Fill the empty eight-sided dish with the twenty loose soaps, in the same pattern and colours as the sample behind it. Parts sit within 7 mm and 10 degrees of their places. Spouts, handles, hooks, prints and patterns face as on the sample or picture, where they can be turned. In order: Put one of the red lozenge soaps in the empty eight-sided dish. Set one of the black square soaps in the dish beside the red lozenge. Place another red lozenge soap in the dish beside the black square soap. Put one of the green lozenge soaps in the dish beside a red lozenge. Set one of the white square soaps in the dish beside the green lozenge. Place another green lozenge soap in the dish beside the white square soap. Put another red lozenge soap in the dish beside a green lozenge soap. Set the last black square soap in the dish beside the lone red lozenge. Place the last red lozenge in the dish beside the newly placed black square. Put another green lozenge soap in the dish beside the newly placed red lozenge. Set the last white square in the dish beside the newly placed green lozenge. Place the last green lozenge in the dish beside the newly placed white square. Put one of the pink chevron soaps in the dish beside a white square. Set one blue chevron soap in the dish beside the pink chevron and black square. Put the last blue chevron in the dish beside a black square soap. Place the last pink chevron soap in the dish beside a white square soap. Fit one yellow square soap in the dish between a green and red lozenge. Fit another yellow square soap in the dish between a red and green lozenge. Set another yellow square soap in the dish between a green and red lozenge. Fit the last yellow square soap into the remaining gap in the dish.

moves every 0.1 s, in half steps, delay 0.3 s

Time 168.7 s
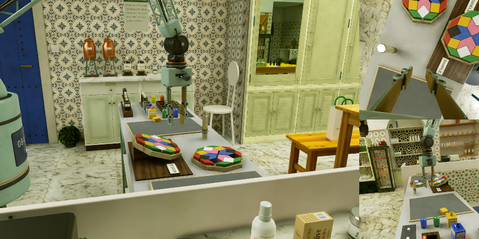C515 R494587577501600499413500451049e444399548

R457500605
R455500605502502501500
R457500605
R456500603
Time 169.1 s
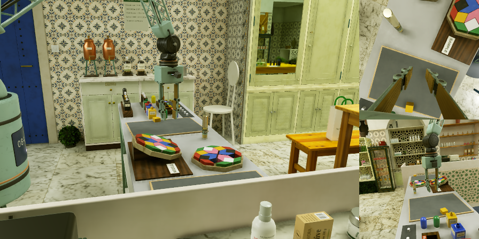C515 R485587599501600499412500452049e436401562

R457500604504500502500
R458502602504502502500
R464506589
R468512571
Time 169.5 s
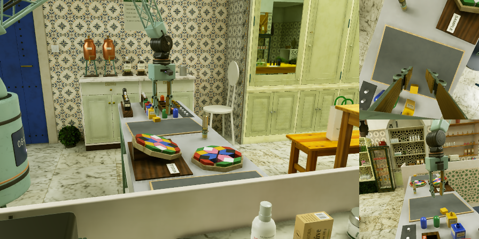C515 R475587621500600498412500453049e428405575

R480518548
R489520530
R495516511
R498512504
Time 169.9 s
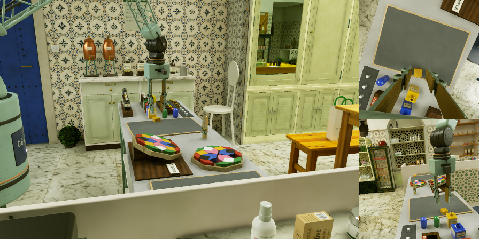C515 R469589637500600498411499454049e423410584

hold
hold
R500500500
hold
